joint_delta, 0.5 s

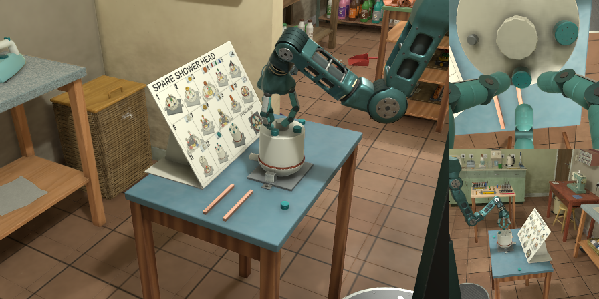R joints 20 11 117 -33 -101 -138, 403 -183 186, 0 0 -100, -23 97 0, 31, tips 0 -24 152, 20 12 152, -20 12 152. Torso joints 801. Base. Camera 725 985 766, -13 -87 -48, -99 17 -2

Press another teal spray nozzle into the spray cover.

R367480469432453652501t500500500i500500500m500500500 B500500500
